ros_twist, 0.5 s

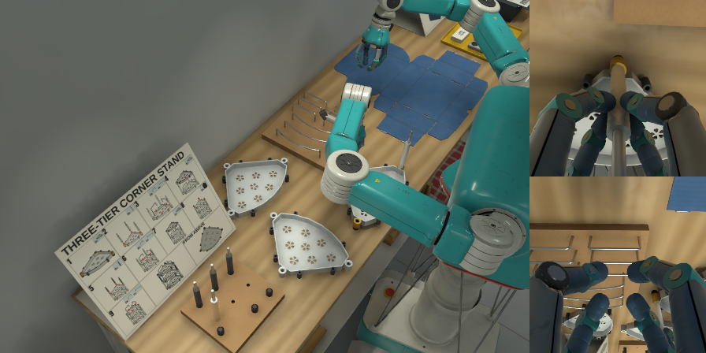R 478 -349 199, 6 30 -95, -57 79 22, 25, tips 0 -19 123, 19 0 123, 0 19 123, -19 0 123. L 427 -38 123, 0 0 -100, 59 -81 0, 11, tips 0 12 123, 12 0 123, 0 -12 123, -13 0 123. Camera 202 988 1268, 27 -57 -77, -90 -43 0

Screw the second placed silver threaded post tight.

right_twist: {linear: {x: 0.000, y: 0.000, z: 0.000}, angular: {x: 0.00, y: 0.00, z: 0.00}}
right_gripper: {position: 0.025}
right_thumb: {thumb_x: 0.000, thumb_y: 0.000, thumb_z: 0.000}
right_index: {index_x: 0.000, index_y: 0.000, index_z: 0.000}
right_middle: {middle_x: 0.000, middle_y: 0.000, middle_z: 0.000}
right_ring: {ring_x: 0.000, ring_y: 0.000, ring_z: 0.000}
left_twist: {linear: {x: 0.000, y: 0.001, z: 0.000}, angular: {x: -0.01, y: -0.01, z: -2.00}}
left_gripper: {position: 0.000}
left_thumb: {thumb_x: 0.000, thumb_y: -0.005, thumb_z: -0.004}
left_index: {index_x: -0.007, index_y: 0.000, index_z: -0.006}
left_middle: {middle_x: -0.002, middle_y: 0.006, middle_z: -0.005}
left_ring: {ring_x: 0.006, ring_y: 0.000, ring_z: -0.005}
